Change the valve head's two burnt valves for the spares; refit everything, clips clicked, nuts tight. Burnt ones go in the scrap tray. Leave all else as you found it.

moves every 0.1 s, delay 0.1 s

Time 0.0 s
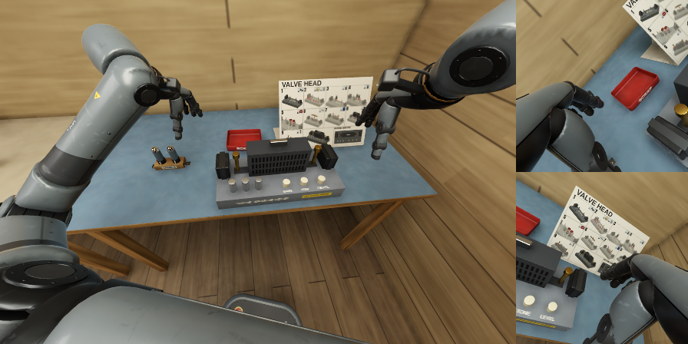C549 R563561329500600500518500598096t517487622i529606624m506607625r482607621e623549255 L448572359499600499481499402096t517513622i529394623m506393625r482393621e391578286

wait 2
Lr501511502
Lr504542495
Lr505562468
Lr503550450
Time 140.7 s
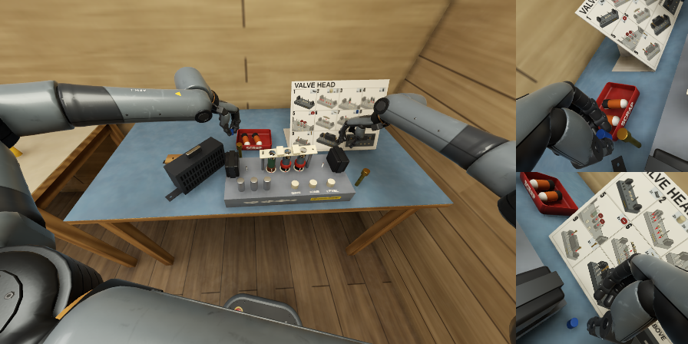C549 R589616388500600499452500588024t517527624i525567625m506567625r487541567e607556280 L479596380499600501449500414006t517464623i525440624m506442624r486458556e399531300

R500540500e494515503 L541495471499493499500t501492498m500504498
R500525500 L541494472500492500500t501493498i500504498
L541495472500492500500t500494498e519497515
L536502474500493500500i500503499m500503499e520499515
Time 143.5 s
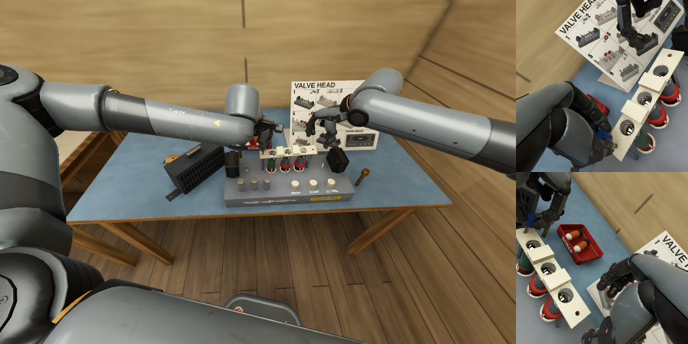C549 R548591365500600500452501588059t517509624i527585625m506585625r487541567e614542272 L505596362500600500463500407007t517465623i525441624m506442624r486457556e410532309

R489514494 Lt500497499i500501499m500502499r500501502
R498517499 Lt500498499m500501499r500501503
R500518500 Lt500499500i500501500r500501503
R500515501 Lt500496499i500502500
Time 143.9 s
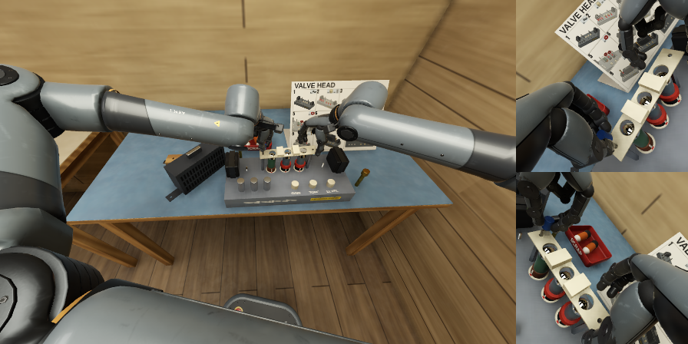C549 R543598363500600499452501588059t517509624i527585625m506585625r487541567e614544273 L505597362500600500463500407008t517465623i525440624m506442624r487458559e410532309

R500510501 Lt501492498i500504499m500503499
R500505503501500500500 Lm500504499r500500498
R501501505 Lt501494498i500503499m500503499
R501500505 Lt500496499i500502499
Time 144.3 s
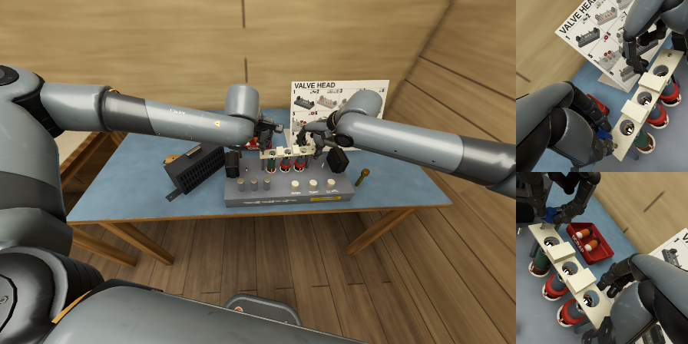C549 R543601364500600500452500588059t517509624i527585625m506585625r487541567e613547273 L505597362500600500463500407007t517464623i525441624m506442624r487458558e410532309

R500500504 Lt500498499m500502499
R499500503 Li500501500r500500501
R499500502 Lm500501499r500500502
R500500501 Lt500494498i500503499m500502499r500500501
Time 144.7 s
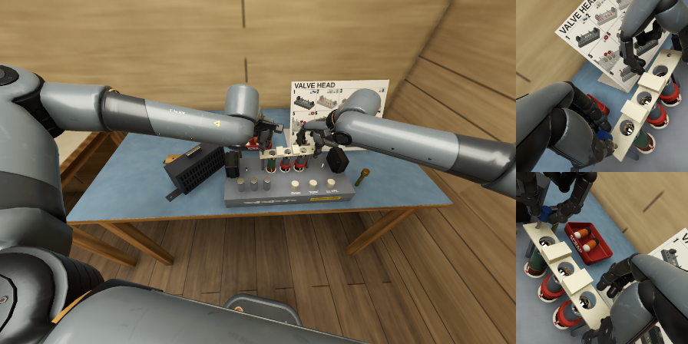C549 R543601366500600500452500588059t517509624i527585625m506585625r487541567e613547274 L504597362500600500463500407008t517465623i525440624m506442624r487458559e410532309

Lt501493499m500503499r500500499
Lt500494499
Lt501493498i500504499r500499498
Lt501494498i500503499
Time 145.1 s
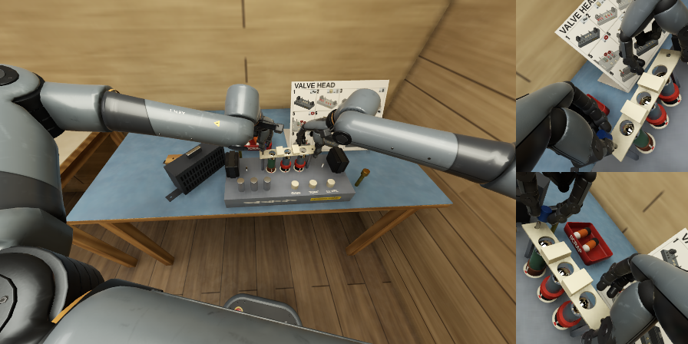C549 R543601366500600500452500588059t517509624i527585625m506585625r487541567e613547274 L504597362500600500463500407007t517464623i525440624m506442624r487458558e410532309

Lt500496499
Lt500498499i500502499m500502499r500500501
R500500501 Lr500501502
R500500502 Li500501500r500501502
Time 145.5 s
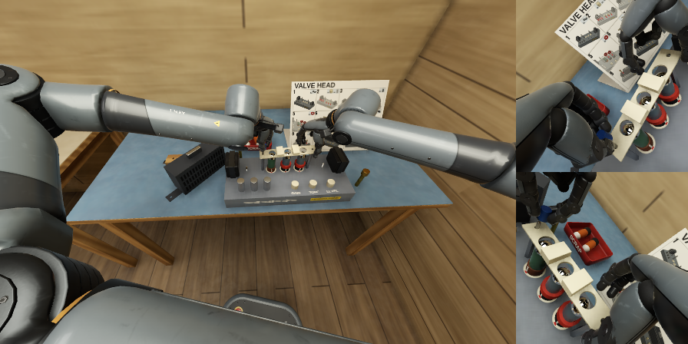C549 R543601366500600500452500588059t517509624i527585625m506585625r487541567e613547274 L504597362500600500463500407007t517465623i525441624m506442624r486457558e410532309

Lt500494499i500502500m500502499
Lt501490497i500505499m500504498
Lt501490497m500505498r500500498
Lt501493498m500504499r500499498
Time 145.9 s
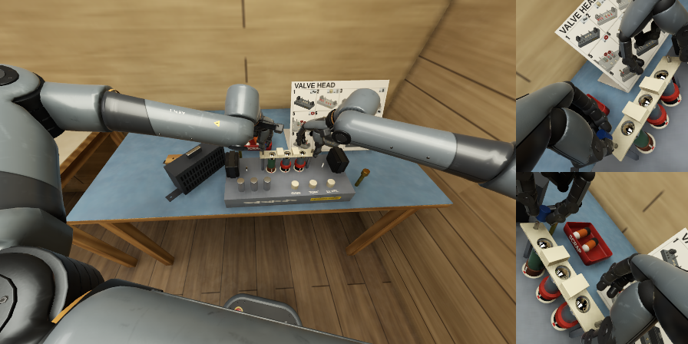C549 R543601366500600500452500588059t517509624i527585625m506585625r487541567e612547275 L504597362500600500463500407006t517464623i525440624m506442624r487458559e410532309

Lt500495499i500504499m500503499r500499498
Lt500496499i500503499
Lt500497499i500502499m500502499
R500493500 L499501499t500498499i500501499m500501499r500501502
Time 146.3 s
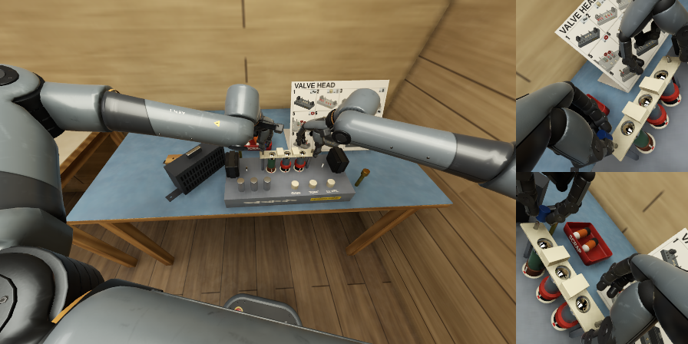C549 R543601366500600500452500588059t517509624i527585625m506585625r487541567e612547275 L505597362500600500463500407007t517465623i525441624m506442624r486457557e410532309

R500481500 L499502498t500499500r500501503
R508476503t500508500i500495500m500494500 L499504497t500497499i500501500r500501503
R522482510t500513500i499490500m500489500 L499505497t501493498i500503500m500503499
R536493516t500513500i499489500m500488500e502495497 L499505498t501490497i500504499m500504499r500500499
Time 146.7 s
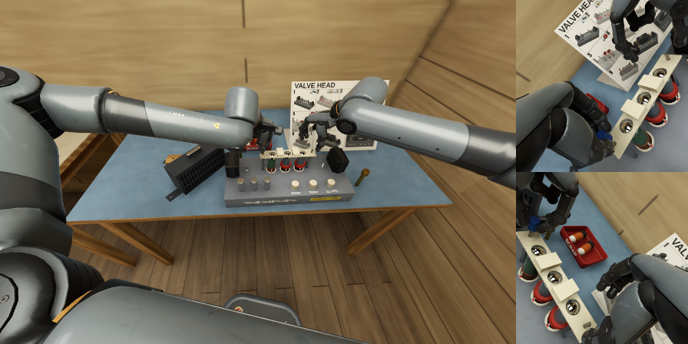C549 R548594368500600500452500588047t517516624i527580625m506579625r487541567e613544274 L504598361500600500463500407007t517465623i525440624m506442624r487458560e410532309

R544504520t500511500i499488500m500488500e502498497 L500505501r500499498
R547510521t500503499i500497499m500498499 L500505502t501493498r500499498
R547512521t501513497i499492498m500493498r500500498 L500505501t501495499r500499498
R547514521t500502500i500497500m500497500r500499500 Lt500496499i500503499m500503499
